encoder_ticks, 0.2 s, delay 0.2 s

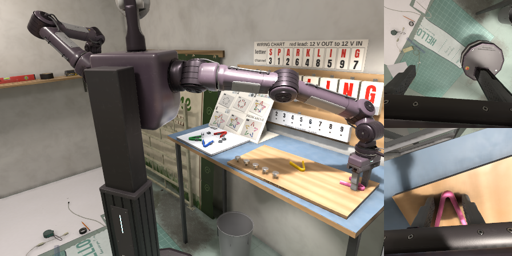R joints 65 80 -115 27 -58 40 1, 206 -805 28, -1 1 -100, -75 66 1, 47. L joints 16 135 -17 114 -73 41 107, 327 463 331, 0 0 -100, 0 -100 0, 110. Torso joints 798. Base. Camera -777 -601 571, 86 40 -33, 40 -91 -5
2788,2962,737,2353,1389,2507,2058,47,2232,3583,1851,3349,1216,2509,3265,110,798,0,0,2048

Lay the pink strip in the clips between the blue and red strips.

2792,2976,752,2374,1388,2483,2061,27,2232,3583,1852,3349,1216,2509,3265,110,798,0,0,2048
